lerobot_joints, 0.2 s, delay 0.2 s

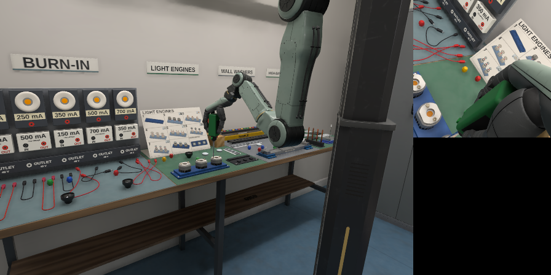R joints 38 -3 130 21 -95 -30, 450 -179 999, 0 -1 -100, 100 -2 0, 36, tips 26 28 149, 30 84 150, 7 82 149, -14 52 68. Torso joints 750. Base. Camera -24 826 1233, 44 -86 -24, -89 -46 2
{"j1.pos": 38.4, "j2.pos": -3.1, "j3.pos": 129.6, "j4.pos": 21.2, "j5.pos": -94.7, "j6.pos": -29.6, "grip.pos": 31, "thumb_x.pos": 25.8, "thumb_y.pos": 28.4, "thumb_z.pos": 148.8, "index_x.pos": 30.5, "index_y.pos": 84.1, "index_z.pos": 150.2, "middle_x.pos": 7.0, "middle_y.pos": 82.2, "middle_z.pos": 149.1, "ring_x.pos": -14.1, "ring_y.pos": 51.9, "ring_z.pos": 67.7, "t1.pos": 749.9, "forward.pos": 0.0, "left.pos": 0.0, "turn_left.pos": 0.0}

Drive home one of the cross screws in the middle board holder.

{"j1.pos": 31.0, "j2.pos": -3.4, "j3.pos": 133.9, "j4.pos": 10.8, "j5.pos": -95.0, "j6.pos": -14.9, "grip.pos": 18, "thumb_x.pos": 23.8, "thumb_y.pos": 55.4, "thumb_z.pos": 140.7, "index_x.pos": 29.3, "index_y.pos": 71.1, "index_z.pos": 147.2, "middle_x.pos": 6.8, "middle_y.pos": 70.7, "middle_z.pos": 144.8, "ring_x.pos": -14.1, "ring_y.pos": 51.9, "ring_z.pos": 67.6, "t1.pos": 750.1, "forward.pos": 0.0, "left.pos": 0.0, "turn_left.pos": 0.0}
